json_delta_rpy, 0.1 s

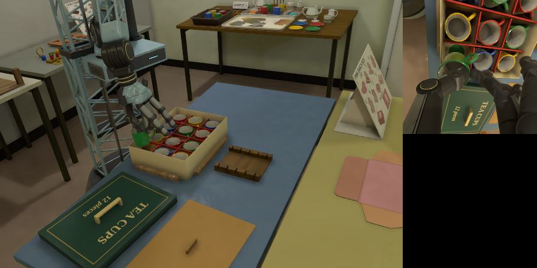R 586 -217 153, 16 7 -98, 90 39 18, 0, tips 0 -12 175, 30 98 176, 0 8 177, -30 102 174. Base. Camera 1525 -777 767, -64 56 -52, 69 72 -8

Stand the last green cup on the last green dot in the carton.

{"arm": {"position": {"x": 0.3, "y": -0.2, "z": -12.2}}}
